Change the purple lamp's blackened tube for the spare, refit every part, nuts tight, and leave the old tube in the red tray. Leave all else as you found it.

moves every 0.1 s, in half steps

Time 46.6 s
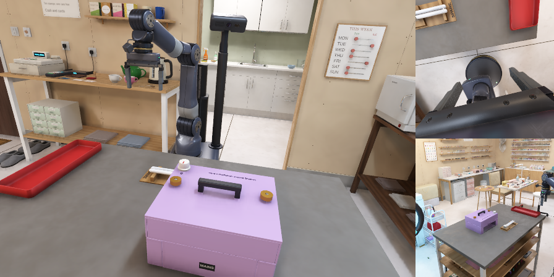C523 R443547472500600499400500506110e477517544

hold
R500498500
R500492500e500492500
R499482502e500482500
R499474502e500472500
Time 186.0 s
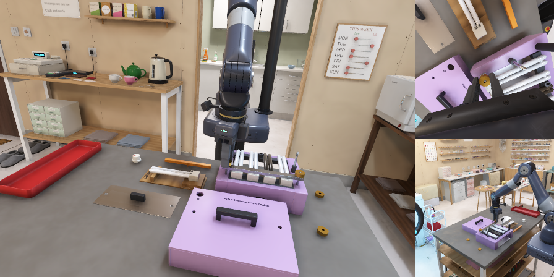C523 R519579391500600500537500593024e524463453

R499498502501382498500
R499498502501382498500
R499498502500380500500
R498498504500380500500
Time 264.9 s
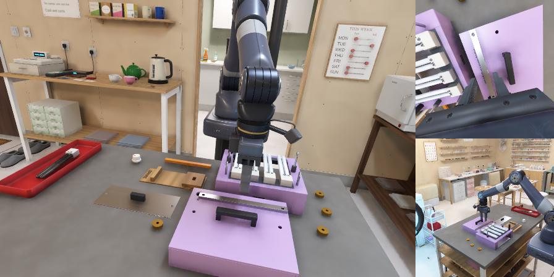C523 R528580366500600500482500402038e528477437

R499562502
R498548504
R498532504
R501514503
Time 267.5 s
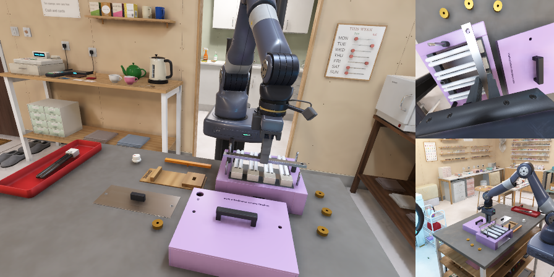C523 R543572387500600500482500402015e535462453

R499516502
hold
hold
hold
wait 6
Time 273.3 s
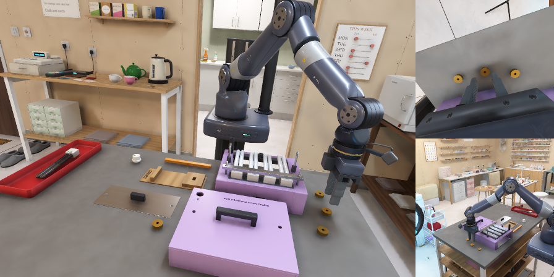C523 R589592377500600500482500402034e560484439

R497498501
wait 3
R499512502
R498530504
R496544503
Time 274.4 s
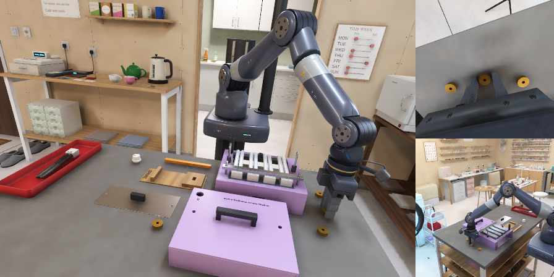C523 R588603377500600500482500402034e561490435

hold
R499498502
R499498502500500500485
hold
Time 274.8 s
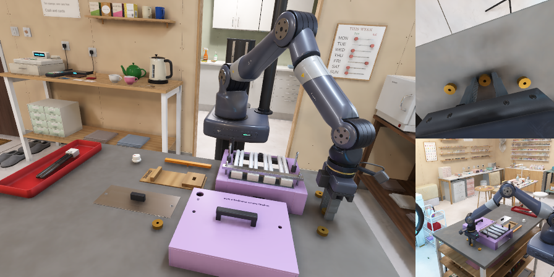C523 R588604377500600500482500402032e561490435

hold
hold
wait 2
R497476501
R495452502500494500500
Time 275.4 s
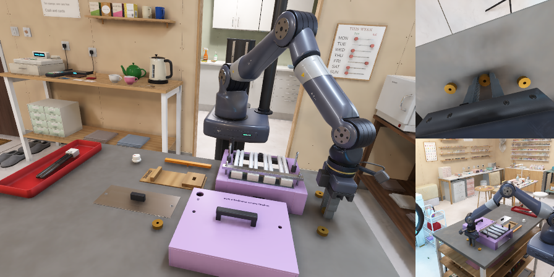C523 R588602376500600500482500402025e561489435

R486428506500472500500
R473414509500446500500
R462406512500424500500
R454406515500408500500
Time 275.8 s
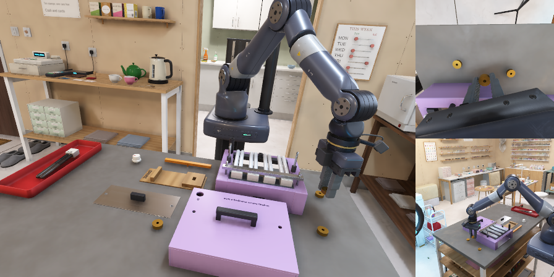C523 R583585378500600500519500402025e556478442

R450410515500400500500
R449420517502398501500
R452432516502402501500
R457442514501408498500
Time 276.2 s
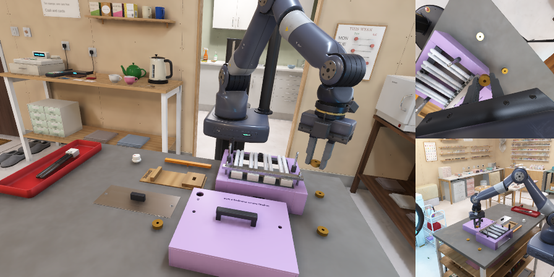C523 R573568381500600500580500440025e548467450

R462462512501424498500
R470482510500442500500
R483504507499466502500
R494518504500488500500
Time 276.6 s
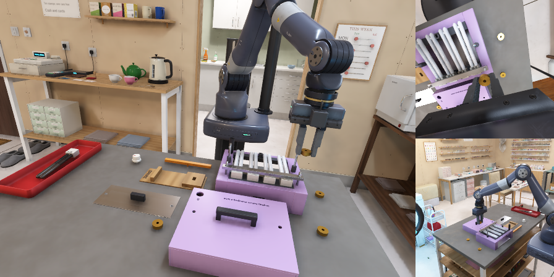C523 R567564383500600500598500480025e545464453

R499516502
R497504501500500500500
R499498502
R499498502
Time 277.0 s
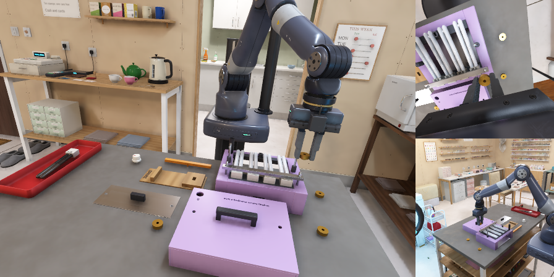C523 R567566383500600500598500481025e545465452

hold
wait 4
R499518502
R499536502
R498542504
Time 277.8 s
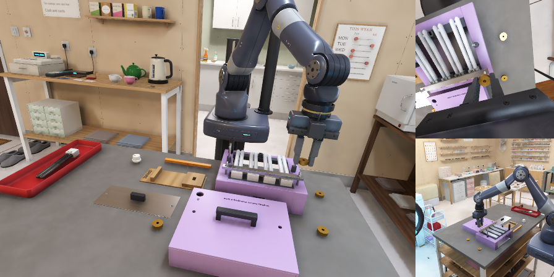C523 R567571382500600500598500481025e546466450

R496532503
R497516501
hold
hold
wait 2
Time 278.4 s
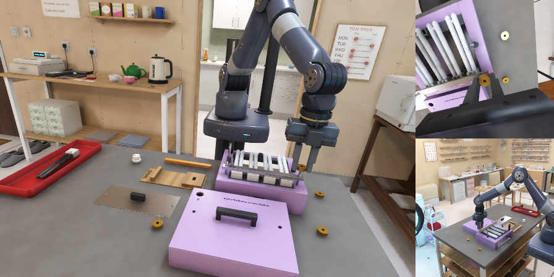C523 R567574382500600500598500481025e546468449

hold
R499500502
R499502502
R499506502
R498508504
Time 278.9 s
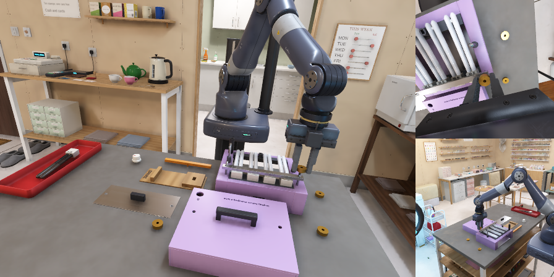C523 R567576382500600500598500481025e546468448

R498510504
R497508501
R497510501
R498510504
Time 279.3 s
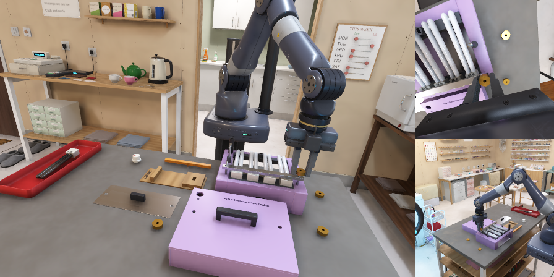C523 R567578382500600500598500481025e547469447

R498510504
R499510502
hold
R499498502
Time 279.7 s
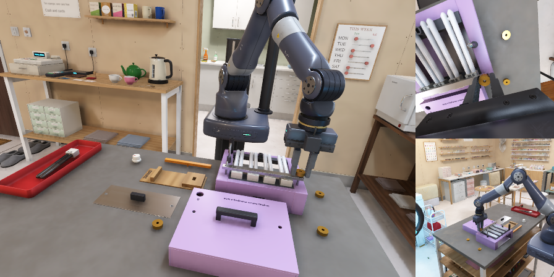C523 R567578382500600500598500481025e547470447

hold
hold
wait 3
R499500502500548500500
R498500504500598500500
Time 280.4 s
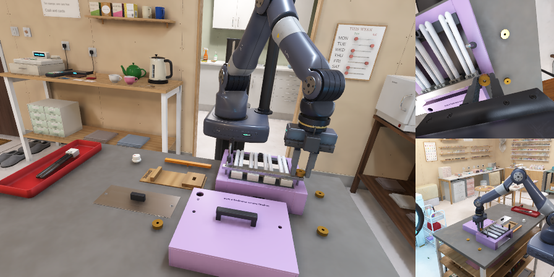C523 R567578382500600500597500477025e547469447

R498500504500618500500
R498500504500618500500
R499500502499618502500
R499500502499620502500
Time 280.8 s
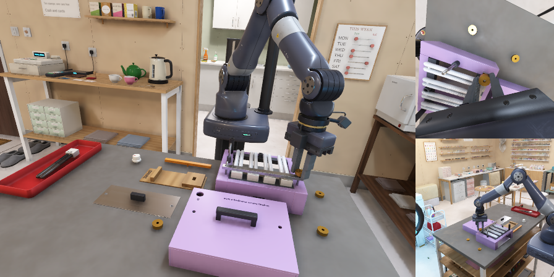C523 R567578382500600500536500407025e547469447

R499500502500618500500
R499500502500620500500
R499500502500620500500
R499500502500620500500
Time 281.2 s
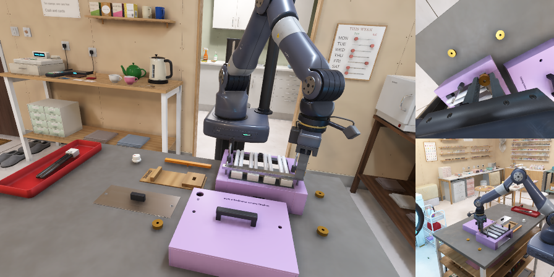C523 R567578383500600500450500413025e547469447

R499500502499620502500
R499500502499620502500
R499500502497620501500
R499500502498620499500
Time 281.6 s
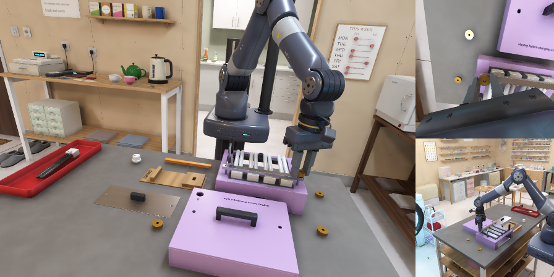C523 R567578383500600500401500484025e547469447

R499500502500620500500
R499500502500620500500
R499500502499618502500
R499500502499620502500
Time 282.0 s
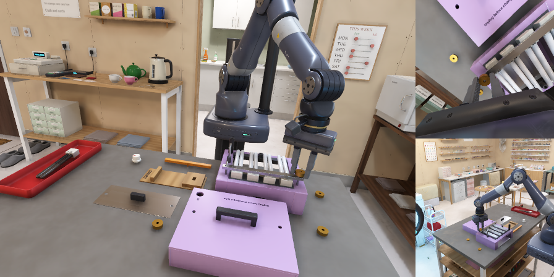C523 R567578383500600500425500566025e547469447

R499500502500620500500
R499500502500620500500
R499500502500620500500
R497500501499618502500
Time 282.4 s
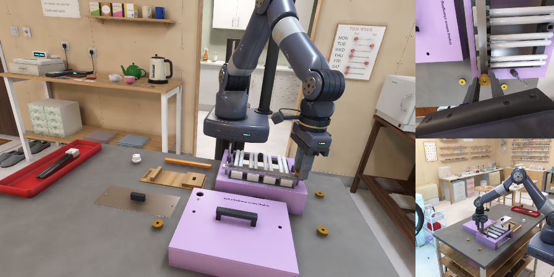C523 R567579383500600500493500600025e547469447

R497500501499618502500
R499500502500610500500
R499500502498570499500
R499500502498526499510
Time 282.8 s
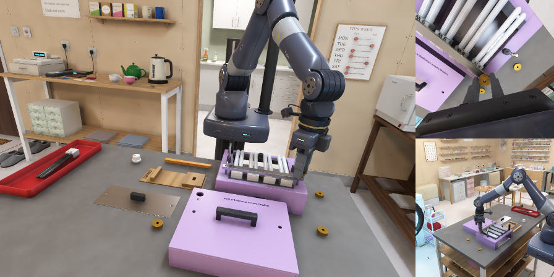C523 R567579382500600500570500571025e547470447

R499500502500504500507
hold
hold
R496498503500492500500
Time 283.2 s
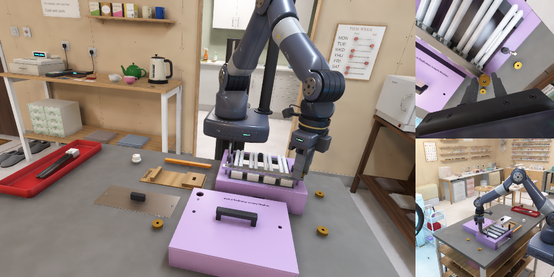C523 R567579382500600500571500570032e547470447

R496496503500450500500
R498494504498406499500
R499496502498384499500
R499498502500382500500
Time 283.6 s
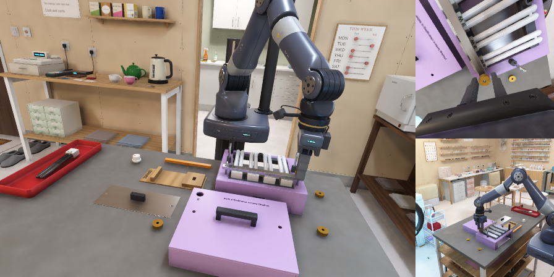C523 R567578383500600500521500598032e547469447

R499498502500382500500
R499498502501382498500
R496498503501382498500
R496500503500380500500
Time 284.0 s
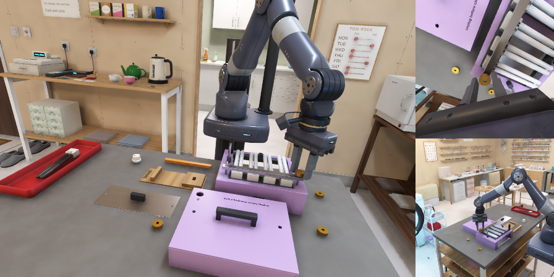C523 R567578382500600500448500585032e547469447

R499498502500380500500
R499498502500380500500
R499498502500382500500
R498498504500382500500
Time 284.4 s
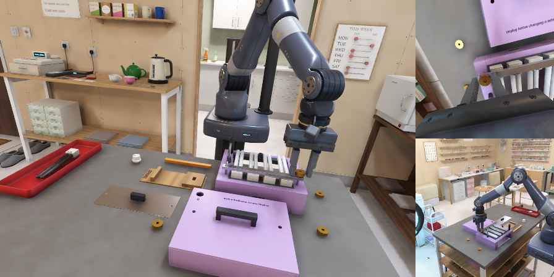C523 R567578383500600500400500502032e547469447

R499498502501382498500
R497498501501382498500
R497500501500382500500
R498500504500380500500
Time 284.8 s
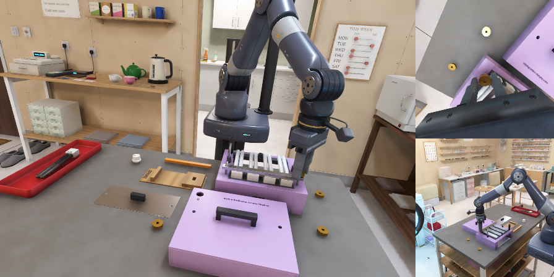C523 R567578382500600500435500424032e547469447

R498498504500382500500
R499498502500382500500
R499498502500380500500
R499498502500380500500
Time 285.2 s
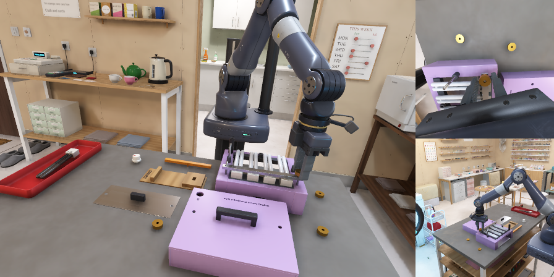C523 R567578383500600500519500402032e547469447

R497498501501382498500
R497498501501382498500
R496498503500380500500
R498498504500388500500
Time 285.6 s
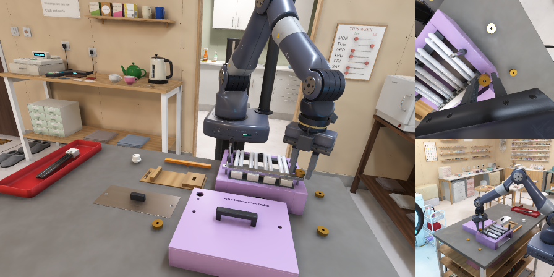C523 R567578382500600500588500452032e547469447

R499498502500430500500
R499500502500476500487
hold
hold
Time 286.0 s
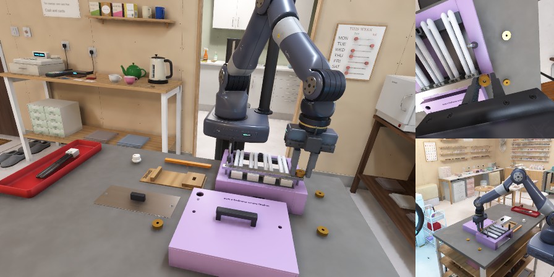C523 R567578383499600500598501481025e547470447

hold
hold
hold
R499498502498548499500
R499498502498598499500
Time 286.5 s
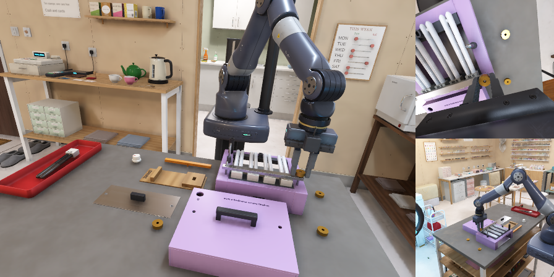C523 R567578383499600500595501469025e547469447

R499498502498618499500
R499498502500618500500
R499498502500618500500
R499498502500618500500
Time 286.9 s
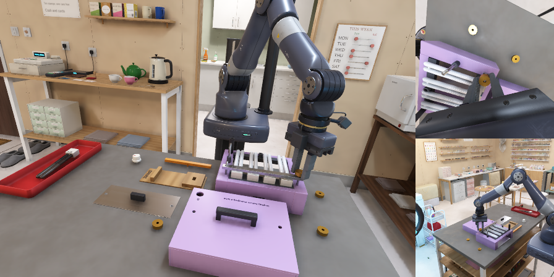C523 R567578383500600500536500407025e547469447

R499498502500620500500
R499498502499620502500
R499498502499620502500
R499498502500620500500
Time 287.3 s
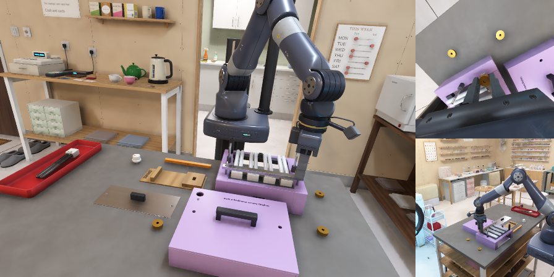C523 R567579383500600500450500413025e547470447

R499498502498618499500
R499498502497618501500
R499498502499620502500
R499498502500620500500
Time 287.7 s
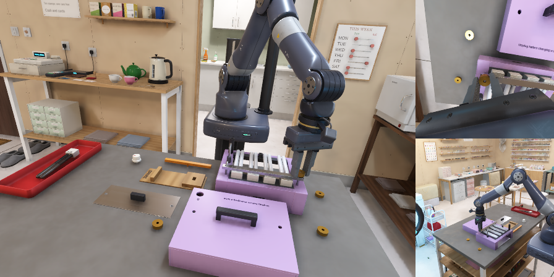C523 R567579383500600500401500483025e547470447

R499498502498620499500
R499498502497620501500
R499498502499618502500
R499498502500618500500
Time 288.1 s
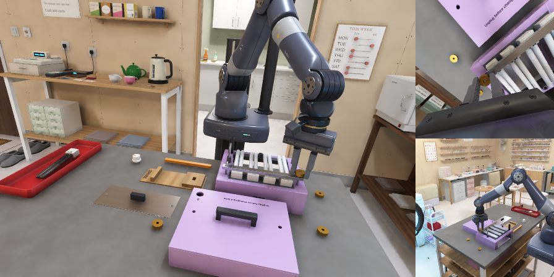C523 R567579383500600500424500565024e547469447

R499498502500620500500
R499498502500620500500
R499498502500620500500
R499498502499620502500
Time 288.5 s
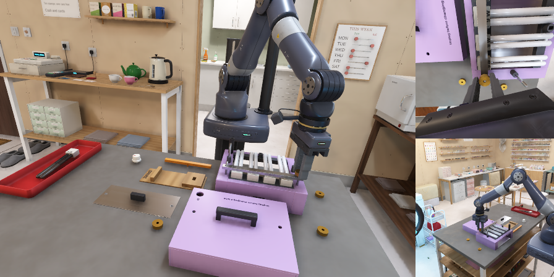C523 R567579383500600500504500600024e547469447

R499498502499618502500
R499498502500610500500
R499498502498570499500
R499498502498526499510
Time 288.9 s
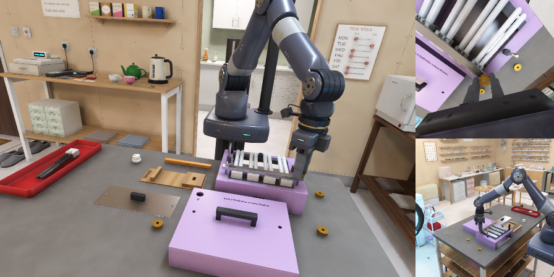C523 R567579383500600500570500572024e547470447

R499498502500504500508
hold
hold
R498498504500492500500
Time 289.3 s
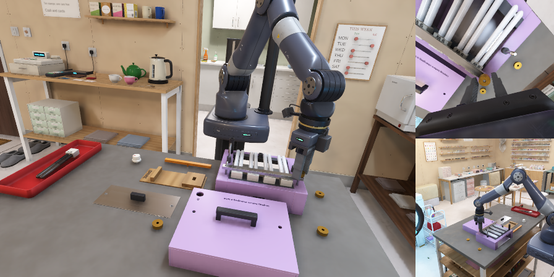C523 R567579382500600500571500570032e547470447

R498498504500450500500
R497496501500406500500
R497498501498386499500
R499498502501382498500
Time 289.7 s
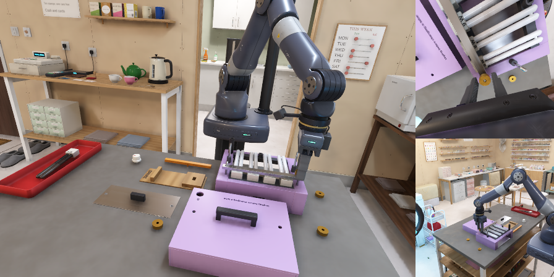C523 R567578382500600500532500595032e547469447

R498498504501380498500
R499498502500380500500
R497498501500382500500
R499498502501382498500
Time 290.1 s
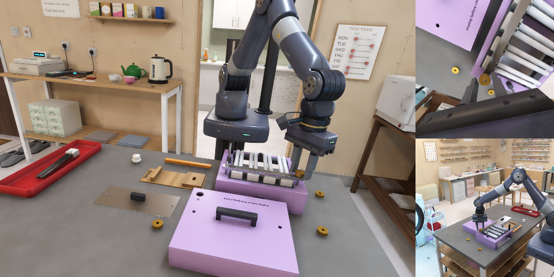C523 R567578383500600500447500585032e547469447

R496498503501382498500
R498498504500380500500
R499498502500380500500
R499500502500380500500
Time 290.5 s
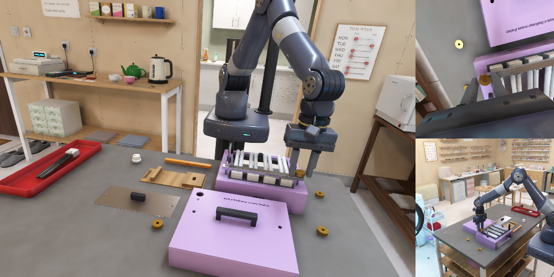C523 R567578383500600500400500502032e547469447

R497500501501380498500
R498498504501380498500
R499498502500380500500
R499498502500382500500
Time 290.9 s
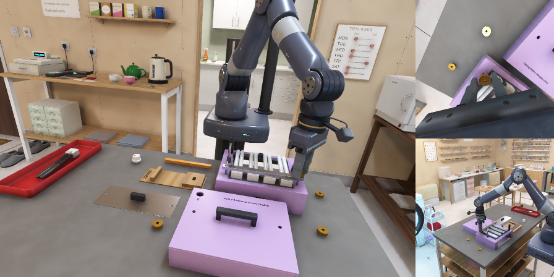C523 R567578383500600500436500423032e547469447

R499498502500380500500
R496498503500382500500
R498498504501382498500
R499498502501382498500
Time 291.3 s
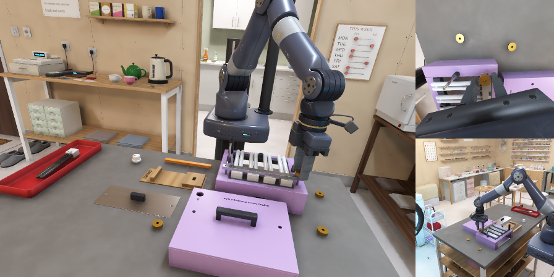C523 R567578383500600500519500402032e547469447

R497498501500380500500
R497498501500380500500
R499498502501380498500
R499498502501390498500
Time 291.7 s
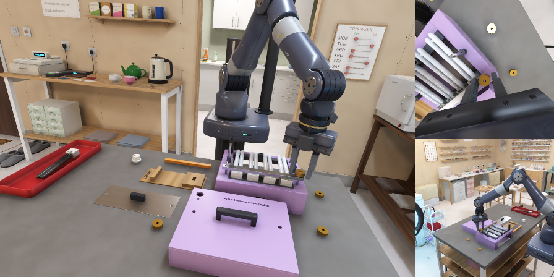C523 R567578382500600501588500452032e547470447

R498498504498430499500
R498498504498474499486
R499498502500496500500
hold
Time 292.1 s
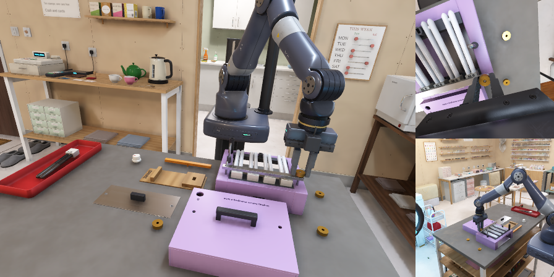C523 R567578383500600500598500482024e547469447

hold
R499500502
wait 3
R499500502500548500500
R499500502500598500500
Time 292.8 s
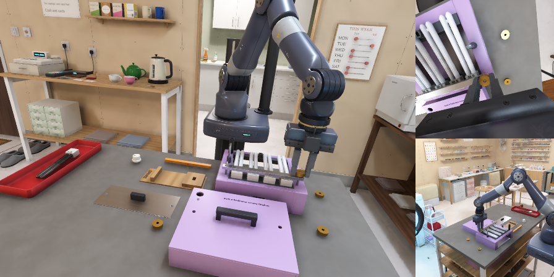C523 R567578383500600500595500468023e547469447

R499500502500618500500
R499500502499620502500
R499500502499618502500
R499500502499620502500
